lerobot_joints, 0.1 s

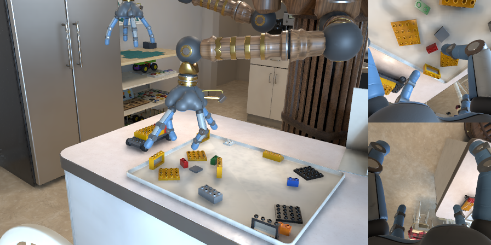R joints 51 106 -84 83 105 -98 -56, 751 -350 1233, 0 0 -100, 0 100 0, 195, tips 0 -110 179, 109 0 179, 0 109 179, -109 0 179. L joints 54 91 -95 91 87 -83 -30, 756 368 1007, 7 2 -100, -39 92 0, 74, tips 0 47 179, 146 0 158, 0 -47 179, -146 0 157. Torso joints 350. Base. Camera 1128 1309 1439, -35 -87 -35, -93 37 1
{"right_j1.pos": 50.5, "right_j2.pos": 105.7, "right_j3.pos": -83.8, "right_j4.pos": 82.8, "right_j5.pos": 104.8, "right_j6.pos": -97.7, "right_j7.pos": -55.8, "right_grip.pos": 100, "right_thumb_x.pos": 0.0, "right_thumb_y.pos": -109.6, "right_thumb_z.pos": 178.9, "right_index_x.pos": 109.4, "right_index_y.pos": 0.0, "right_index_z.pos": 179.0, "right_middle_x.pos": 0.0, "right_middle_y.pos": 109.4, "right_middle_z.pos": 179.0, "right_ring_x.pos": -109.4, "right_ring_y.pos": 0.0, "right_ring_z.pos": 179.0, "left_j1.pos": 53.6, "left_j2.pos": 90.6, "left_j3.pos": -95.0, "left_j4.pos": 90.9, "left_j5.pos": 86.9, "left_j6.pos": -82.6, "left_j7.pos": -29.6, "left_grip.pos": 38, "left_thumb_x.pos": 0.0, "left_thumb_y.pos": 47.1, "left_thumb_z.pos": 179.2, "left_index_x.pos": 145.6, "left_index_y.pos": 0.0, "left_index_z.pos": 157.8, "left_middle_x.pos": 0.3, "left_middle_y.pos": -46.6, "left_middle_z.pos": 178.7, "left_ring_x.pos": -145.9, "left_ring_y.pos": 0.0, "left_ring_z.pos": 157.4, "t1.pos": 349.6, "forward.pos": 0.0, "left.pos": 0.0, "turn_left.pos": 0.0}

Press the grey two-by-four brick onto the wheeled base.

{"right_j1.pos": 50.4, "right_j2.pos": 105.8, "right_j3.pos": -83.7, "right_j4.pos": 82.7, "right_j5.pos": 104.9, "right_j6.pos": -97.9, "right_j7.pos": -55.9, "right_grip.pos": 100, "right_thumb_x.pos": 0.0, "right_thumb_y.pos": -109.6, "right_thumb_z.pos": 178.9, "right_index_x.pos": 109.4, "right_index_y.pos": 0.0, "right_index_z.pos": 179.0, "right_middle_x.pos": 0.0, "right_middle_y.pos": 109.4, "right_middle_z.pos": 179.0, "right_ring_x.pos": -109.4, "right_ring_y.pos": 0.0, "right_ring_z.pos": 179.0, "left_j1.pos": 55.8, "left_j2.pos": 90.6, "left_j3.pos": -94.9, "left_j4.pos": 86.3, "left_j5.pos": 89.1, "left_j6.pos": -83.9, "left_j7.pos": -37.6, "left_grip.pos": 38, "left_thumb_x.pos": 0.0, "left_thumb_y.pos": 47.1, "left_thumb_z.pos": 179.1, "left_index_x.pos": 145.1, "left_index_y.pos": 0.0, "left_index_z.pos": 157.9, "left_middle_x.pos": 0.3, "left_middle_y.pos": -46.6, "left_middle_z.pos": 178.6, "left_ring_x.pos": -146.1, "left_ring_y.pos": 0.0, "left_ring_z.pos": 157.2, "t1.pos": 347.3, "forward.pos": 0.1, "left.pos": 0.0, "turn_left.pos": 0.0}
